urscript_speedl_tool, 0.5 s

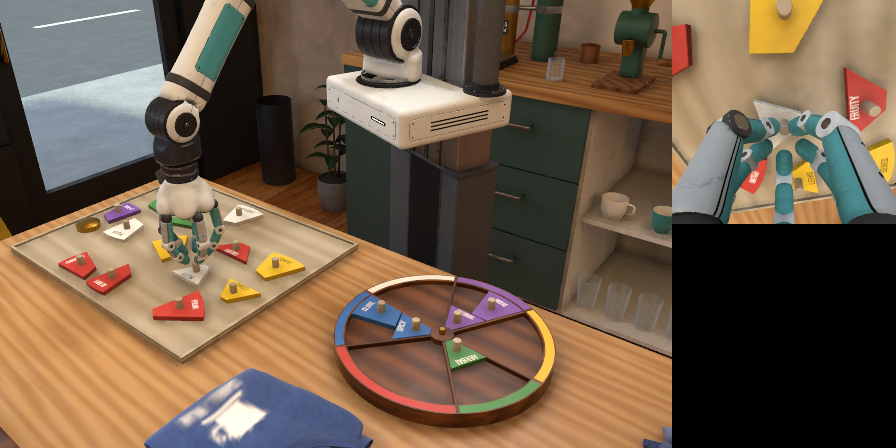R -276 577 983, 0 100 0, 95 0 -31, 25, tips 0 -20 147, 20 -6 146, 12 17 146, -12 17 146, -19 -6 147. Base. Camera 637, -1 47 88, 100 3 0

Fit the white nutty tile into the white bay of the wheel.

speedl(in_tool([0.002, -0.001, 0.046, 0.00, 0.01, 0.00]), a=5)
rq_move(215)
set_thumb([0.000, 0.000, 0.000])
set_index([0.000, 0.000, 0.000])
set_middle([0.000, 0.000, 0.000])
set_ring([0.000, 0.000, 0.000])
set_little([0.000, 0.000, 0.000])
set_base([0.000, 0.000, 0.000])
